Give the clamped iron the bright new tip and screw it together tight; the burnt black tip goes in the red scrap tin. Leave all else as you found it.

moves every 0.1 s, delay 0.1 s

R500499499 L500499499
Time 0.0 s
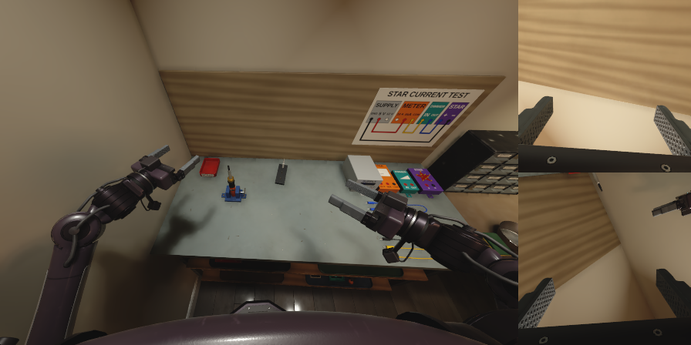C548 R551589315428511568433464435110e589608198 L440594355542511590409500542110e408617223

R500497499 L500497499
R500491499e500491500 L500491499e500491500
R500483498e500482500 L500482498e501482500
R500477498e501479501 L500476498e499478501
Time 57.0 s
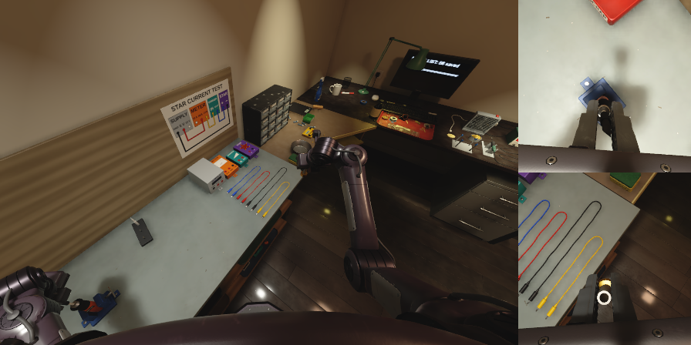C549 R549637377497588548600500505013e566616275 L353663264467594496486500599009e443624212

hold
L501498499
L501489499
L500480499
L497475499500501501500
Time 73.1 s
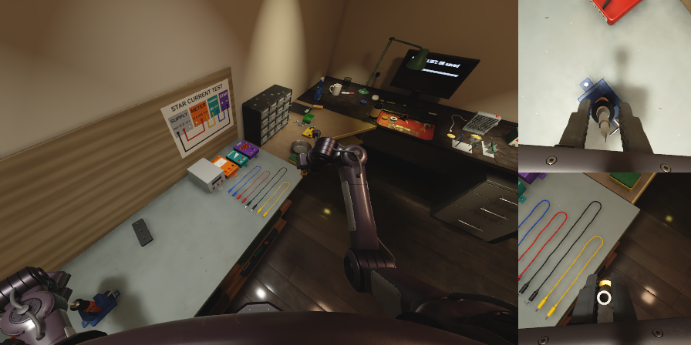C549 R549637377497588548600500505013e566616275 L353664264467594495486500599030e443624210

L533498503500502501500
L545502505500505501500
L548508505500510501500
L546515505500515501500
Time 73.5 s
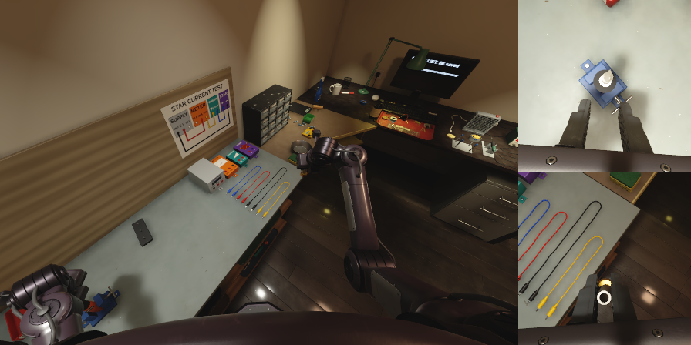C549 R549637377497588548600500505013e566616275 L369665266465594497492500600030e447618196

L543520506500518501500
L542521507500519501500e477474464
L542520507501519501500e461471468
L542520506501518501500e452473479
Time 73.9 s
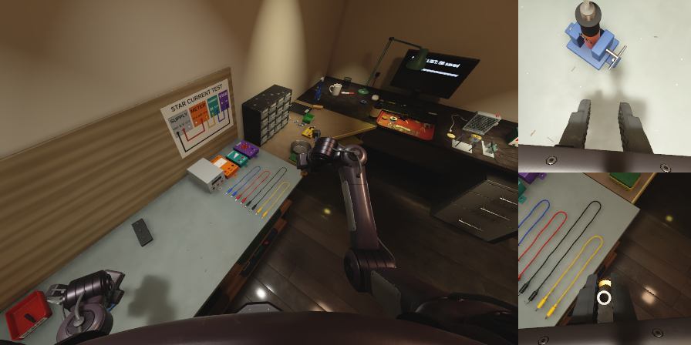C548 R549637377497588548600500505013e565616275 L388673269463593507519500598030e436606180

L539519505501517501500e451479492
L533516504501514501500e456486502
L524511503500510500500e471493506
Le489498504
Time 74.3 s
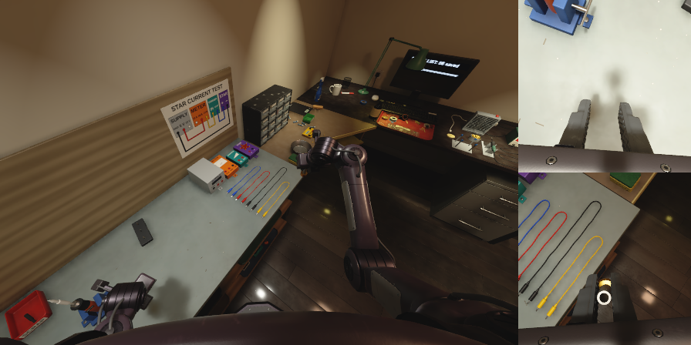C548 R549637377497588548600500505013e566616275 L404681272464592516541500591030e417598179

hold
hold
L501499498
hold
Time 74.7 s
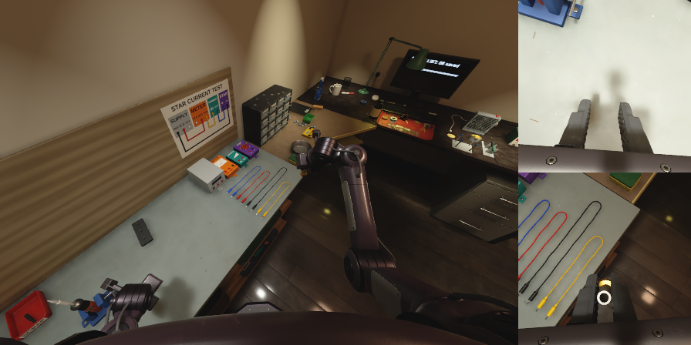C548 R549637377497588548600500505013e566616275 L405682272465592516543500590030e417598179

hold
B500500502
B500500507
B499500514
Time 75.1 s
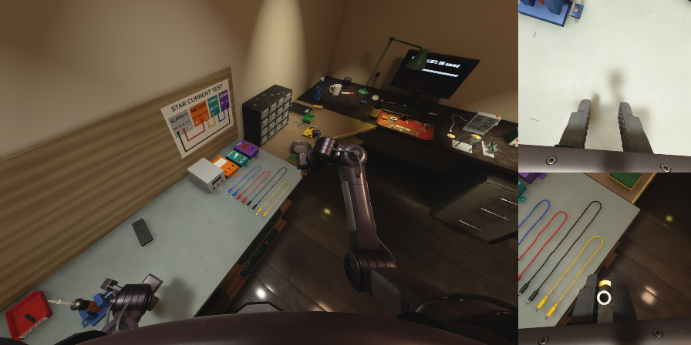C548 R549637377497588548600500505013e566616275 L405682272465592516543500590030e417598179

B499500521
B499501528
B499501535
B499501542
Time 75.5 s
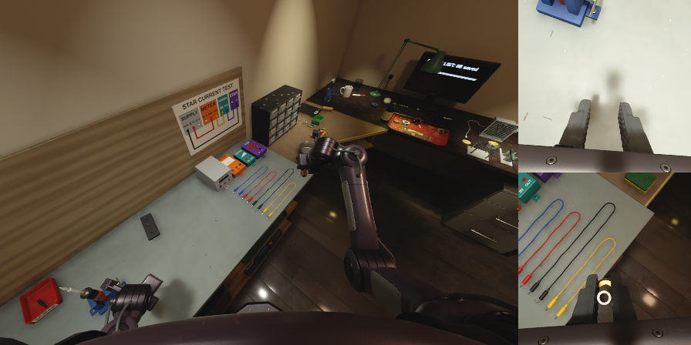C548 R549637377497588548600500505013e565616276 L405682272465592516543500590030e417598178

B498501549
B498501554
B498501559
B498501564
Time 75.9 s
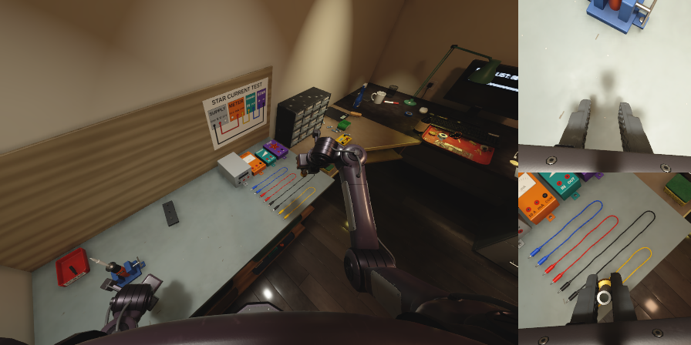C549 R549637377497588548600500505013e564616276 L405682272465592516543500590030e418598177

B497501568
B497501572
B497501575
B497501578
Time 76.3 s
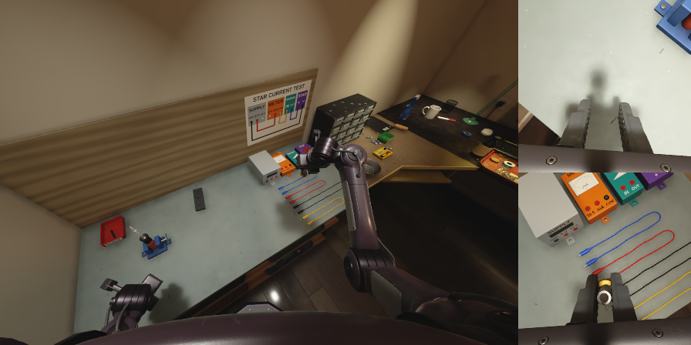C549 R549637377497588548600500505013e564616277 L405682272465592516543500590030e418598176

B497501580
B497501581
B497501581
B497501582
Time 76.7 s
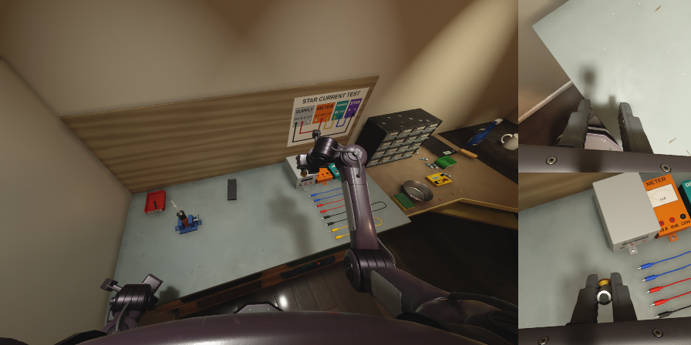C549 R549637377497588548600500505013e564616277 L406682272465592516543500590030e418598176

B497501581
B497502580
B497502577
B498501575
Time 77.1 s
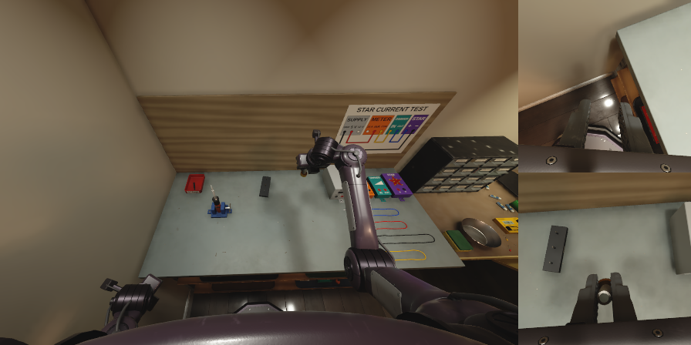C549 R549637377497588548600500505013e564616277 L405682272465592516543500590030e418598176

B498501572
B497501568
B497501564
B498501558
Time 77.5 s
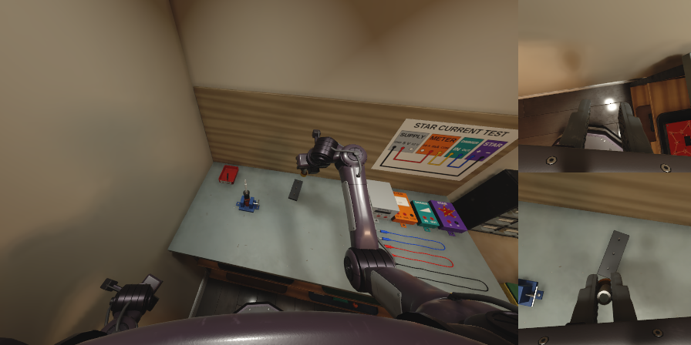C549 R549637377497588548600500505013e564616276 L406682272465592516543500590030e418598177

B498501553
B498501547
B499500542
B499500535
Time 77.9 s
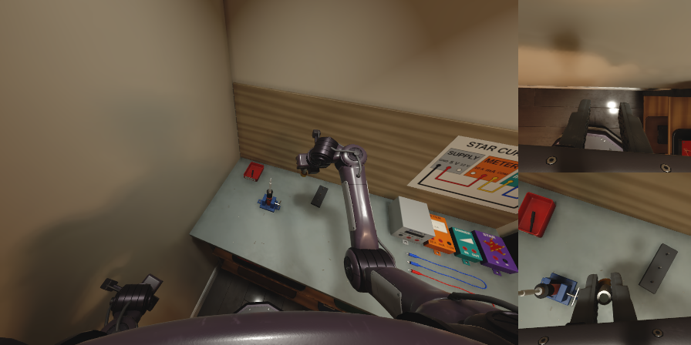C548 R549637377497588548600500505013e565616276 L406682272465592516543500590030e418598178

B499500528
B499501521
B500501514
B500500506
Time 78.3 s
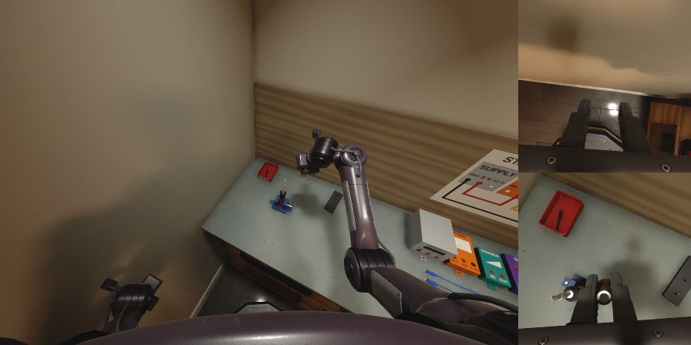C548 R549637377497588548600500505013e566616275 L405682272465592516543500590030e417598179

hold
hold
hold
hold
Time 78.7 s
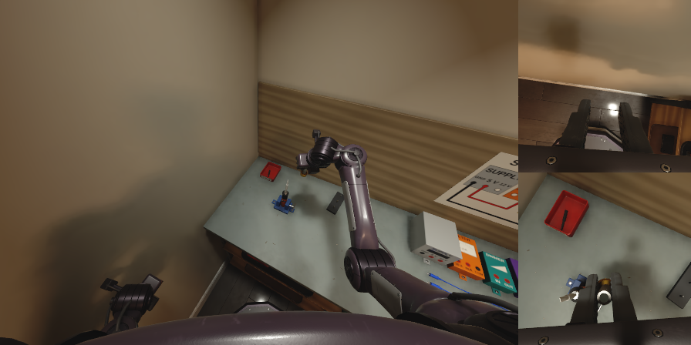C549 R549637377497588548600500505013e566616275 L405682272465592516543500590030e417598179

hold
R487502495498497500500
R474505493497494500500
R468505493497494499500
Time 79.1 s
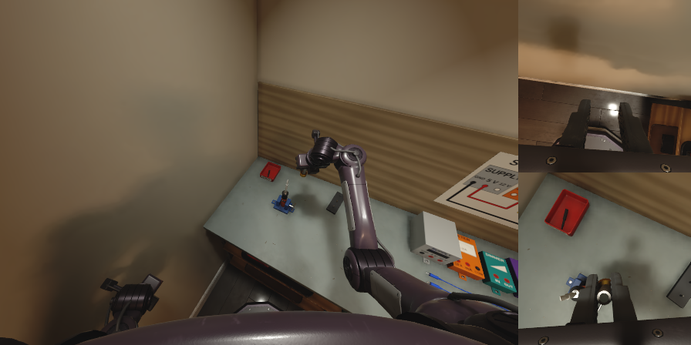C548 R545638376496589546600501508013e562616275 L405682272465592516543500590030e417598179

R471503494497494499500
R475502495497494500500
R482501496498496500500
R491500497499498500500
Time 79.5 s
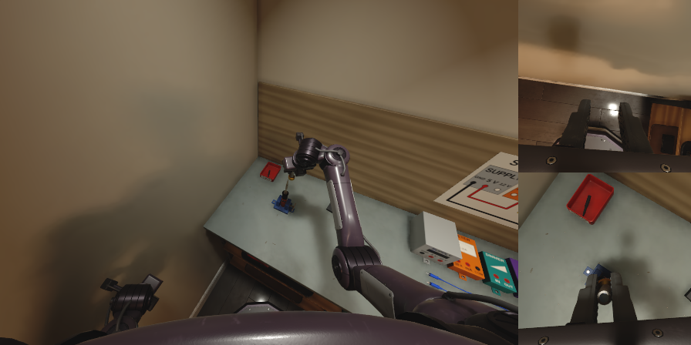C548 R533640374493591542599500517013e557615277 L406682272465592516543500590030e417598179

hold
hold
R501499499
hold
R501500499
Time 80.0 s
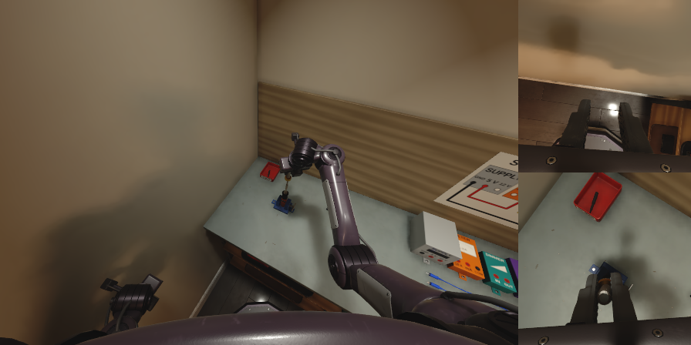C548 R532640374492591541598500518013e556615277 L406682272465592516543500590030e417598179

R502503500
R502507500
R502512499
R502516499
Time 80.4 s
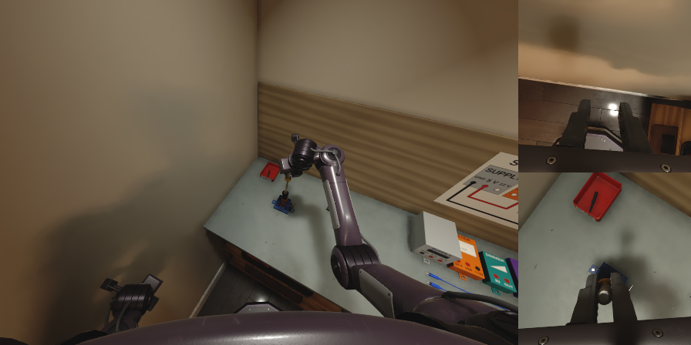C548 R532643374492591541598500518013e560615276 L406682272465592516543500590030e417598179

R501519499
R501521498
R501522498
R500522499
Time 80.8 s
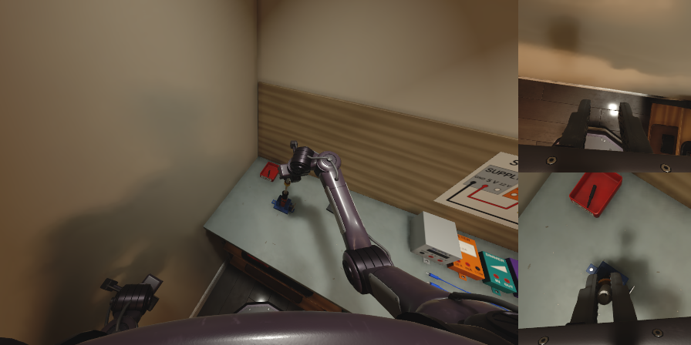C548 R532652374493591541598500518013e568616275 L406682272465592516543500590030e417598179

R500521499
R501520499
R501516499
R501513499
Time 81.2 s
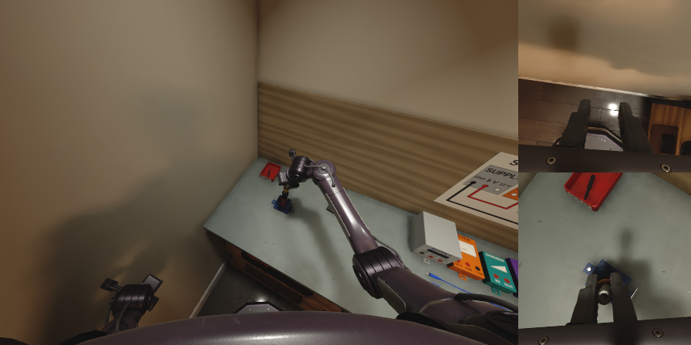C548 R532662374492591541598500518013e572615274 L406682272465592516543500590030e417598179

R500509499
R500506499
hold
hold
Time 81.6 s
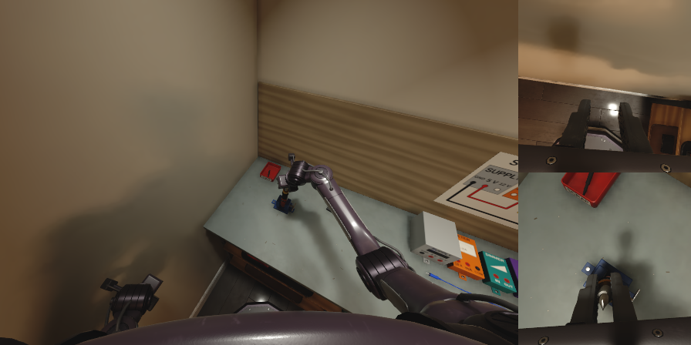C548 R532665374492591541598500518013e573615274 L405682272465592516543500590030e417598179

R501500499499500500527
hold
R501500499500500500500
hold
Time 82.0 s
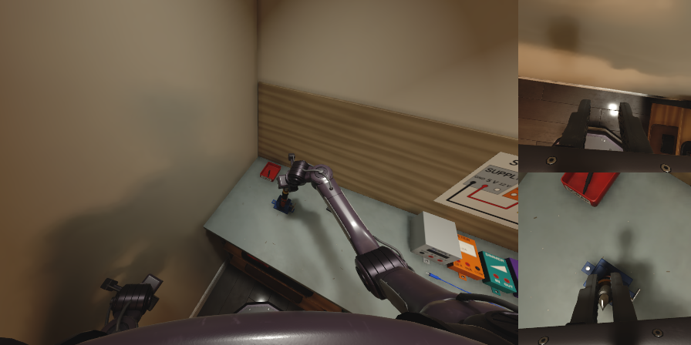C548 R532665374492591541598500518014e573615274 L406682272465592516543500590030e417598179

hold
hold
R500499498500498499500
R500501497495490495500
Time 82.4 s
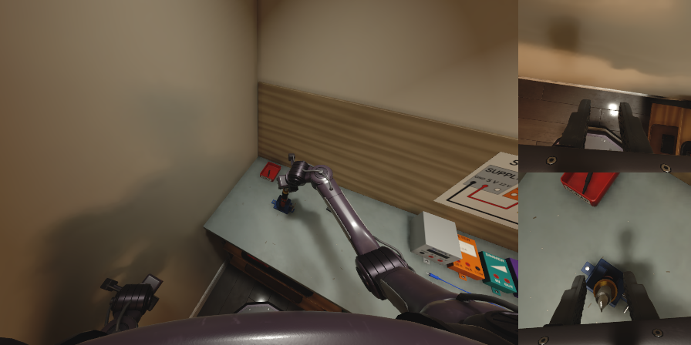C548 R532666374492591541598500519040e573615274 L405682272465592516543500590030e417598179

R501503497490481491500
R500504497488476490500
R501504496488475490500
R501503495488475492500
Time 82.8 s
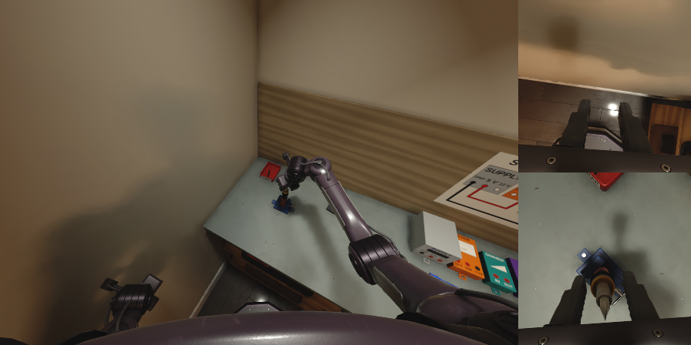C548 R532667373495597525588493547040e567609284 L406682272465592516543500590030e417598179

R501503494487475493500
R502503494487475494500
R501502495488473496500
R500501497492464497500
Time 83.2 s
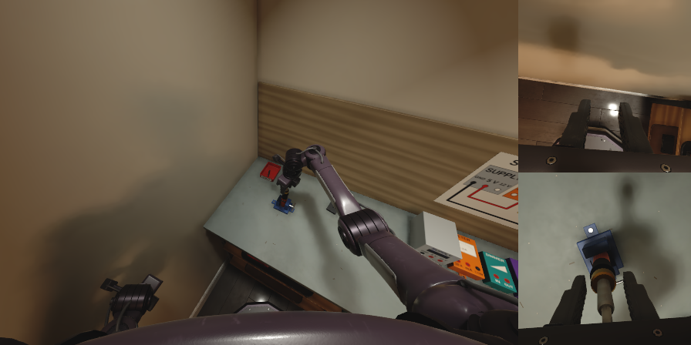C549 R533669371499600505562497578040e561597296 L406682272465592516543500590030e417598179

R501499498498455499500
R502499498500450500500
R502499498500449500500
R501499499500449500500
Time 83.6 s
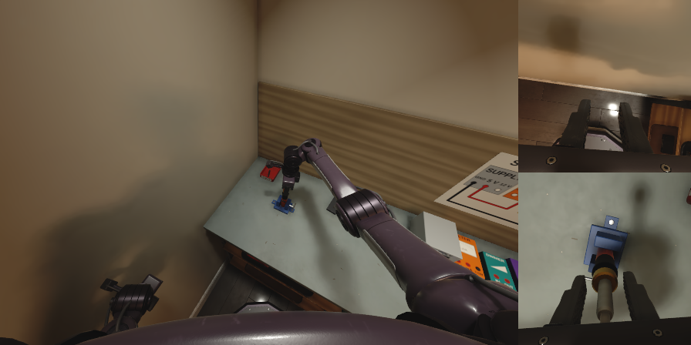C549 R533669371500600500498500600040e561591300 L406682272465592516543500590030e417598179

R501499499500449501500
R500499499500449501500
R500499499501449500500
R501500498501449500500
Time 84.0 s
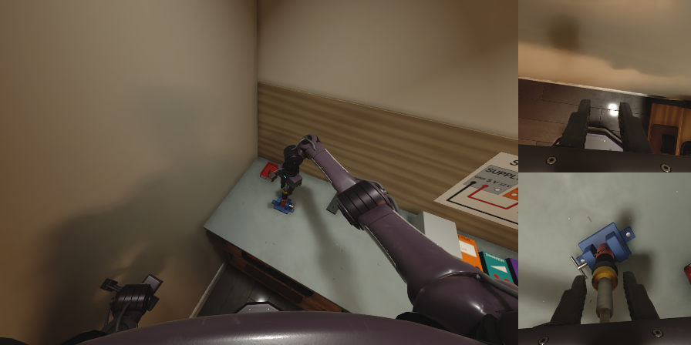C549 R533669371500600499428500569040e561587302 L406682272465592516543500590030e417598179

R501499498500449500500
R501499498500449500500
R500499499500449501500
R501499499500449501500
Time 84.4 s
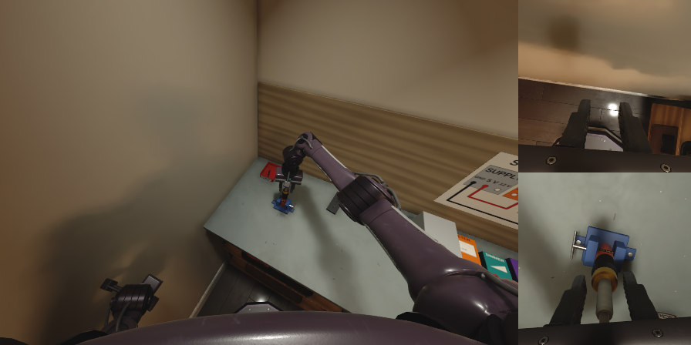C549 R533670371500600500400500498040e561584304 L406682272465592516543500590030e417598179

R501499498500449500500
R501499498501449500500
R500499498500449500500
R501499498500449500500
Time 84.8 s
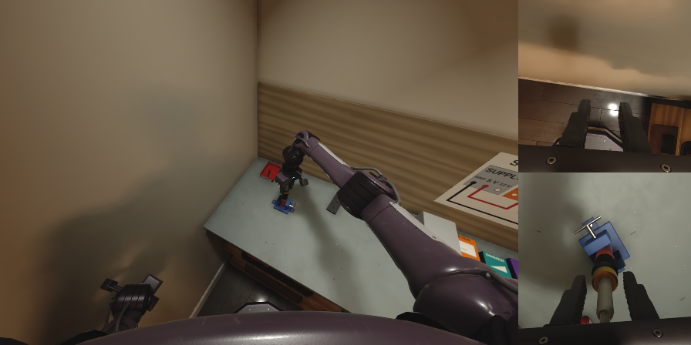C549 R533670371500600500431500428040e561582305 L406682272465592516543500590030e417598179

R500498499500452501500
R501499498500470500500
hold
hold
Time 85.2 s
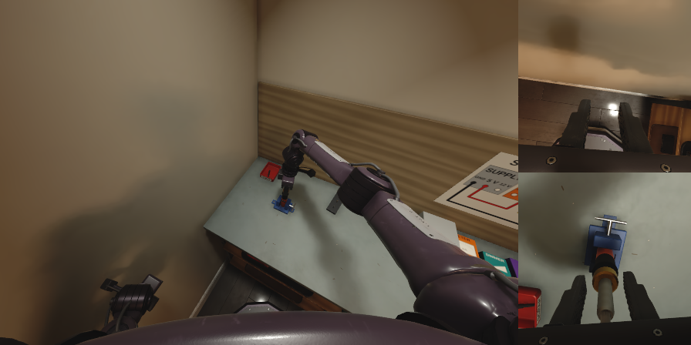C549 R533670371500600500480500402040e560580306 L406682272465592516543500590030e417598179

hold
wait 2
R501499498
R501499497
hold
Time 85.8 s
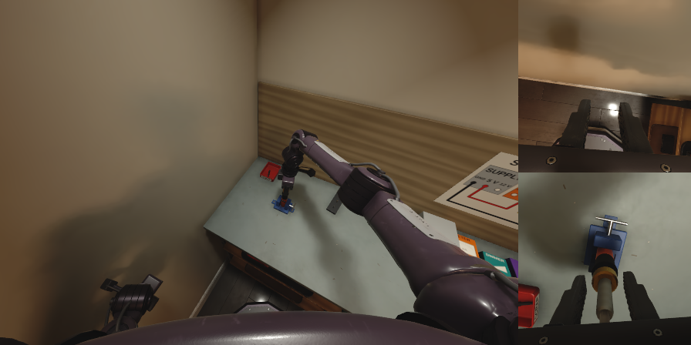C549 R533670371500600500479500402040e561580306 L406682272465592516543500590030e417598179

R501499498
hold
R500499499500500501460
R501499498
R501499497500501500500
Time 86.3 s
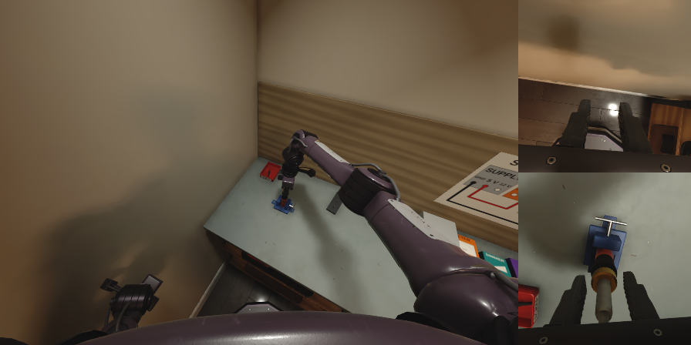C549 R533670371500600500479500402040e561580306 L406682272465592516543500590030e417598179

R501500497500505500500
R501499498500511500500
R500499497500527500500
R500499497500544500500
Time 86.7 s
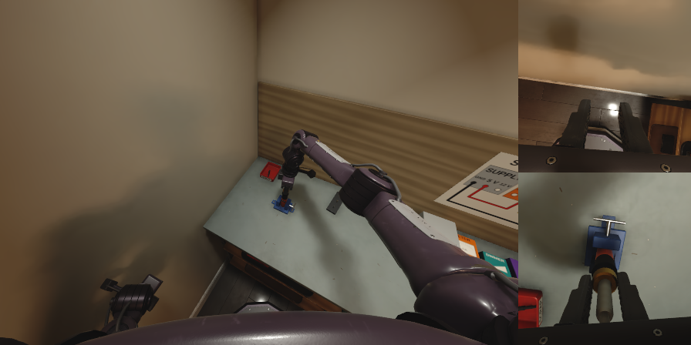C549 R533670371500600500466500406027e562581305 L406682271465592516543500590030e417598179

R500499497500550500500
R501499497500551500500
R501499497500552500500
R501499498500552500500
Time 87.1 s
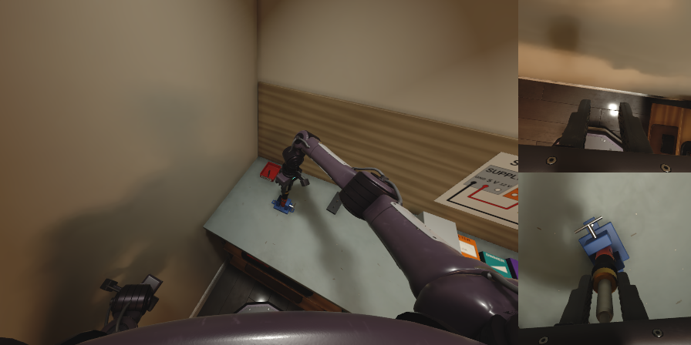C549 R533670370500600500410500456027e562584304 L406682271465592516543500590030e417598179

R501499498500551500500e496506497
R501500498500551500500
R501500498500552500500
R501500498500552500500
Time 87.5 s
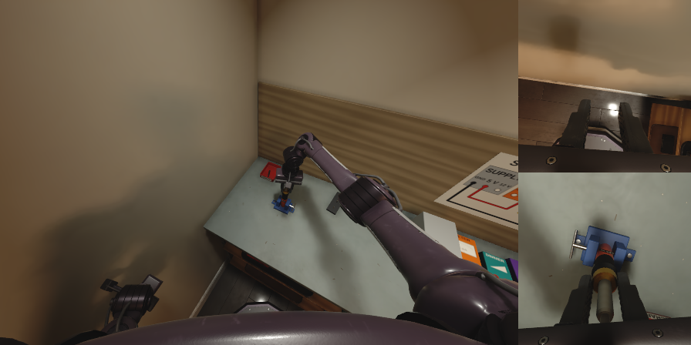C549 R533670371500600500405500532027e562587302 L406682272465592516543500590030e417598179

R501500498499551500500
R501500497499551500500
R501500497500552500500
R502500497500552500500
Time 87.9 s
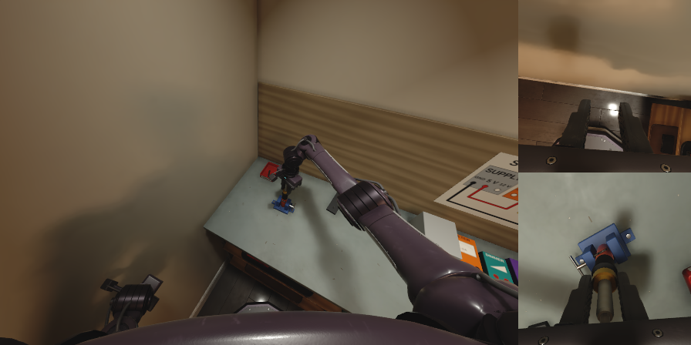C549 R533670371500600500456500590027e561590301 L406682271465592516543500590030e417598179

R502500497499552500500
R502500497499551500500
R502500497500551500500
R501500497499551500500e495511493
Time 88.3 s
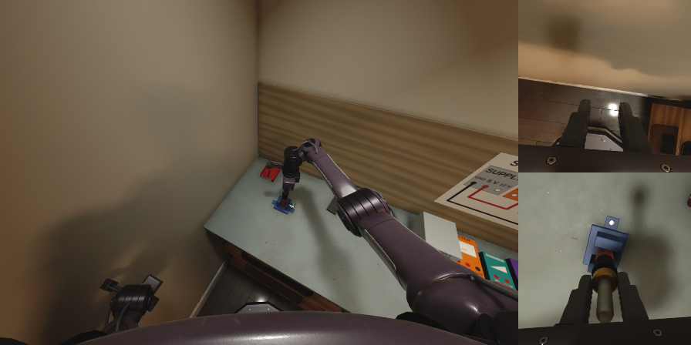C549 R533670371500600500534500594027e561594298 L406682271465592516543500590030e417598179

R501500497499552500500
R501500497500551500500
R501500496499551500500
R501500496499552500500
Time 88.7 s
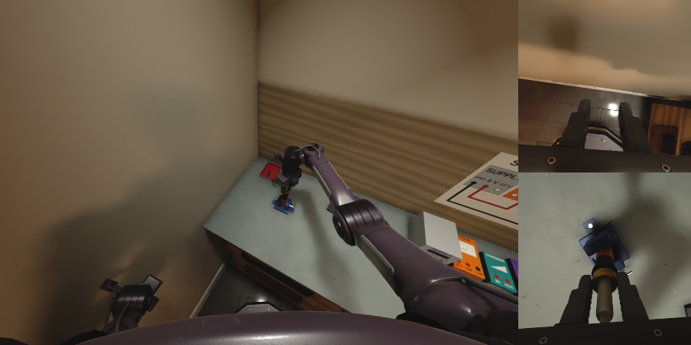C549 R533670371500600501590500543027e558600294 L406682271465592516543500590030e417598179

R501500496499552500500
R501500496499551500500
R501500496499551500500
R501500496500551500500
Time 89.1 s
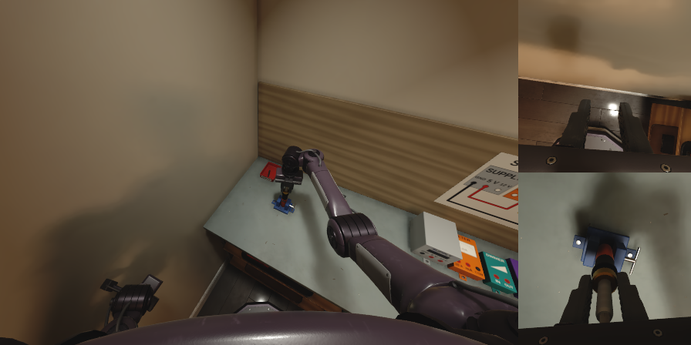C549 R533670371500600500594500466027e555606288 L406682271465592516543500590030e417598178

R501500496500552500500
R501500496499552501500
R500500496499551501500
R500500497499551500500
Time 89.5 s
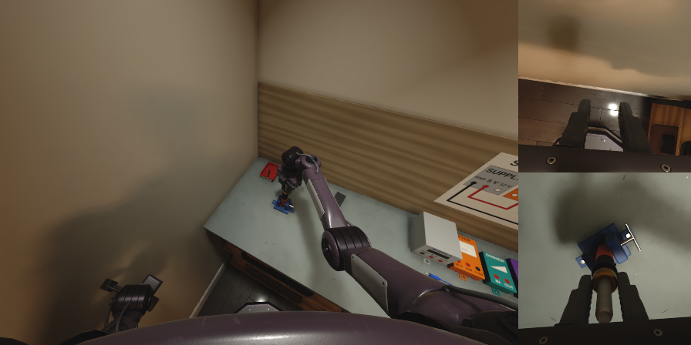C549 R533670371500600500541500409027e552610283 L406682271465592516543500590030e417598178

R500500497500551500500
R500500497500551500500
R500500497499551500500
R500500497499552500500
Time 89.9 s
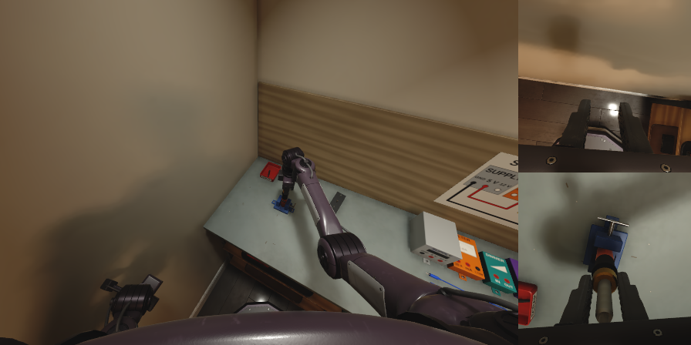C549 R533670371500600500465500406027e549611281 L406682271465592516543500590030e417598179

R500500497500551500500
R501500497500548500500
R501500497499530500500
hold
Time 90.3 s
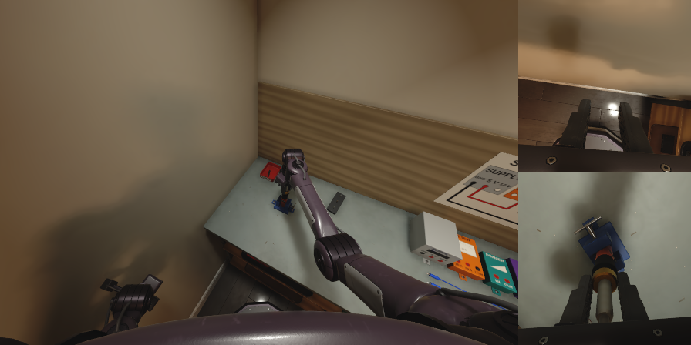C549 R533670371500600500411500453027e547611281 L406682271465592516543500590030e417598179

hold
R501500497500499500513
R501500497500498500500
R501500497499495500500
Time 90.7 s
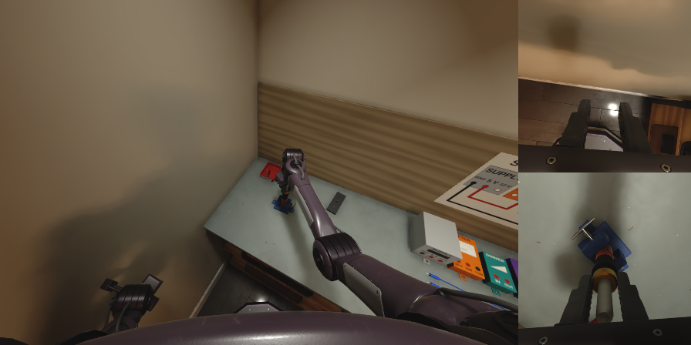C549 R533670371500600501410500456027e547611281 L406682271465592516543500590030e417598179

R500499499500488500500
R500498501500471500500
R501499500500456500500
R501499500500450501500
